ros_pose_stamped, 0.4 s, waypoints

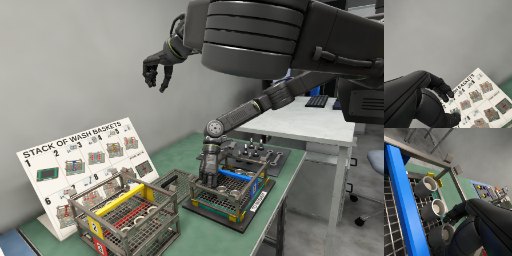R 469 169 58, 14 8 -99, -50 87 0, 42, tips 12 12 105, 20 66 106, 6 66 105, -8 34 53, -18 34 48. L 560 280 429, 37 0 -93, -93 0 -37, 26, tips 13 -20 104, 20 -58 105, 6 -59 105, -9 -34 56, -18 -33 50. Base. Camera 97 729 502, 58 -75 -31, -80 -59 -8
right_pose: {position: {x: 0.4687, y: 0.1692, z: 0.0578}, orientation: {x: -0.258, y: 0.963, z: 0.019, w: 0.078}}
right_gripper: {position: 0.0415}
right_thumb: {thumb_x: 0.0125, thumb_y: 0.0121, thumb_z: 0.1046}
right_index: {index_x: 0.0201, index_y: 0.0663, index_z: 0.1057}
right_middle: {middle_x: 0.0055, middle_y: 0.0661, middle_z: 0.1053}
right_ring: {ring_x: -0.0085, ring_y: 0.0336, ring_z: 0.0530}
right_little: {little_x: -0.0184, little_y: 0.0336, little_z: 0.0478}
left_pose: {position: {x: 0.5598, y: 0.2804, z: 0.4289}, orientation: {x: -0.693, y: 0.695, z: -0.134, w: 0.135}}
left_gripper: {position: 0.0258}
left_thumb: {thumb_x: 0.0128, thumb_y: -0.0201, thumb_z: 0.1042}
left_index: {index_x: 0.0202, index_y: -0.0583, index_z: 0.1053}
left_middle: {middle_x: 0.0057, middle_y: -0.0589, middle_z: 0.1052}
left_ring: {ring_x: -0.0087, ring_y: -0.0341, ring_z: 0.0562}
left_little: {little_x: -0.0176, little_y: -0.0325, little_z: 0.0502}
base: {forward: 0.0000, left: 0.0000, turn_left: 0.000}

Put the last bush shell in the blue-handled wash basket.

right_pose: {position: {x: 0.4739, y: 0.1577, z: 0.1268}, orientation: {x: -0.213, y: 0.972, z: 0.016, w: 0.093}}
right_gripper: {position: 0.0416}
right_thumb: {thumb_x: 0.0126, thumb_y: 0.0122, thumb_z: 0.1046}
right_index: {index_x: 0.0201, index_y: 0.0671, index_z: 0.1055}
right_middle: {middle_x: 0.0055, middle_y: 0.0662, middle_z: 0.1052}
right_ring: {ring_x: -0.0085, ring_y: 0.0336, ring_z: 0.0550}
right_little: {little_x: -0.0183, little_y: 0.0333, little_z: 0.0489}
left_pose: {position: {x: 0.5598, y: 0.2805, z: 0.4289}, orientation: {x: -0.693, y: 0.696, z: -0.134, w: 0.135}}
left_thumb: {thumb_x: 0.0126, thumb_y: -0.0199, thumb_z: 0.1042}
left_index: {index_x: 0.0202, index_y: -0.0582, index_z: 0.1054}
left_middle: {middle_x: 0.0051, middle_y: -0.0584, middle_z: 0.1051}
left_ring: {ring_x: -0.0088, ring_y: -0.0342, ring_z: 0.0566}
left_little: {little_x: -0.0176, little_y: -0.0328, little_z: 0.0498}
